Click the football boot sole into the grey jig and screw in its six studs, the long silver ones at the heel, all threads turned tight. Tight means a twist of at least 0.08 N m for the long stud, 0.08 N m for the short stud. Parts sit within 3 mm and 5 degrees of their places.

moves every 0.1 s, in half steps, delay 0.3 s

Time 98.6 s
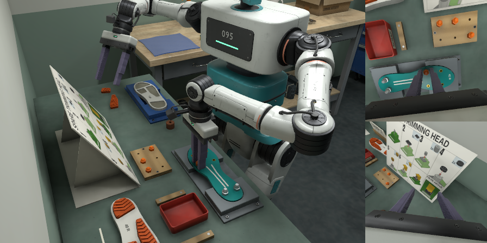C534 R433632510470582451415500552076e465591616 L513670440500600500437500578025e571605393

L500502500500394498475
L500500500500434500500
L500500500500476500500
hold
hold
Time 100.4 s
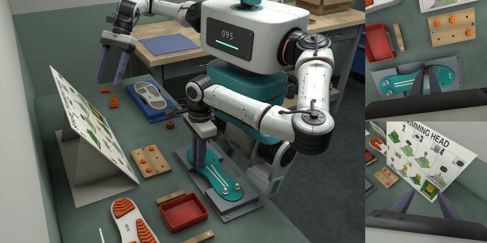C534 R433632510470582451415500552076e465590616 L513670440500600500481500598016e571604393

L500500500500616500500
L500500500500614502500e500484498
L500500500500614500500
L500500500500616500500
L500500500500616500500
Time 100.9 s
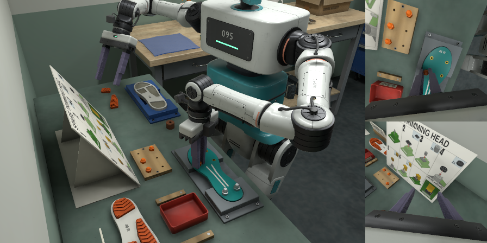C534 R433632510470582451415500552076e465591616 L513670440500600500579500562016e571601392

L500500500500616500500
L500500500500614500500
L500500500500614500500
L500498500500616500500
L500498500500616500500e500484498
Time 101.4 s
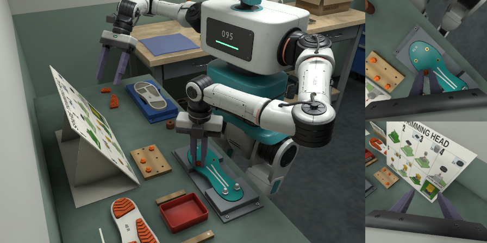C534 R433632510470582451415500552076e465591616 L513670440500600500591500459016e570599392

L500498500500616500500
L500498500500616500500
L500498500500614500500
L500498500500606500510
L500498500500568500509
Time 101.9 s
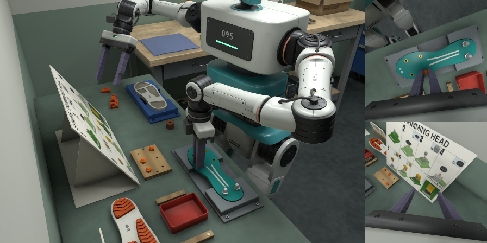C534 R433632510470582451415500552076e465590616 L513670440500600500505500400016e570596392

hold
hold
hold
hold
hold
